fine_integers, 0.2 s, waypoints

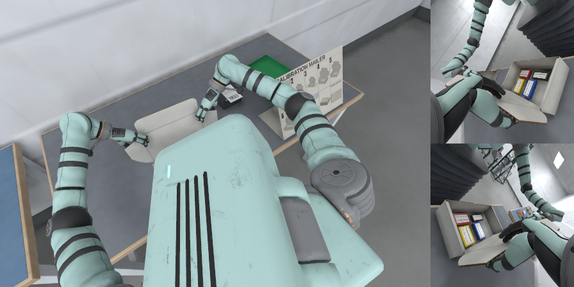R 547 -153 211, 9 19 -98, -38 92 14, 46, tips 13 9 105, 17 68 105, 4 68 105. L 551 133 212, 8 -18 -98, 40 91 -14, 46, tips 13 -10 104, 17 -68 105, 3 -69 105. Base. Camera 42 44 842, 49 -22 -84, -47 -88 -5
54734,-15310,21092,-5681,29550,2533,4630,1285,925,10472,1736,6824,10531,357,6807,10535,55121,13289,21165,6001,29560,-2512,4615,1271,-981,10448,1737,-6817,10521,343,-6896,10512,0,0,0

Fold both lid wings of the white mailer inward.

54270,-15129,21240,-2923,29952,2554,2803,1285,1325,10472,1736,6324,10531,357,6307,10535,54659,13122,21317,3237,29907,-2612,2754,1271,-1481,10448,1737,-6317,10521,343,-6396,10512,3,4,0
